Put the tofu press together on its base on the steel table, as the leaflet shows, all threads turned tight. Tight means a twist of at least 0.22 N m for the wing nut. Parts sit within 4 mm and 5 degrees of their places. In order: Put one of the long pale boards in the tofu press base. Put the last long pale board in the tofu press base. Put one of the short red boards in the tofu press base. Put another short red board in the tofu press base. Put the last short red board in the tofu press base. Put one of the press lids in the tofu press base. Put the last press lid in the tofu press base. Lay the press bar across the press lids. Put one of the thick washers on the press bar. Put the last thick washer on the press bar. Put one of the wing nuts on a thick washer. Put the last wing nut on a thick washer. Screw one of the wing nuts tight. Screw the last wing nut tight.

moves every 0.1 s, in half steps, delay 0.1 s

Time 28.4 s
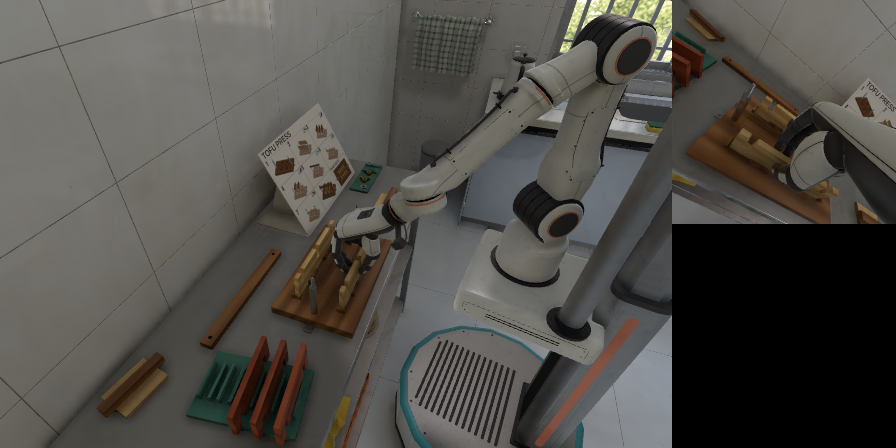C539 R512678427498600503408497539020t521546676i534587678m509587678r486557589l469557581e624549433

Rr500500503
R500492502r500500503
R500472502
R500448498
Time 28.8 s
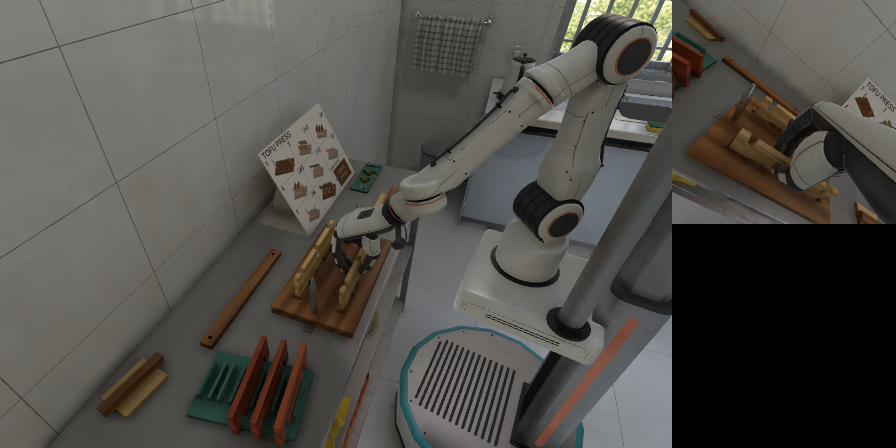C539 R512677427498600503408497539020t521546676i534587678m509587678r486557593l470556584e624549433

R494424491
R482414479500498500500t500499500i499502500m500501500
R463426456500496498500
R447448437500494498500m500501500
